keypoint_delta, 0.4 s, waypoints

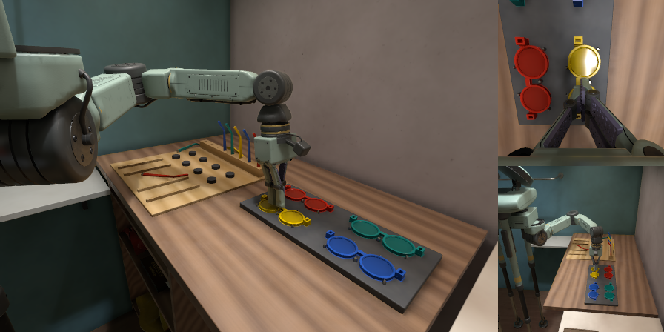R 76 292 529, 10 99 -12, -76 0 -65, 0. Base. Camera 1135, 1 37 93, 100 -3 0

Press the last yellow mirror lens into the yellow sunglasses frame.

R499514500501499498501499498 B500500500
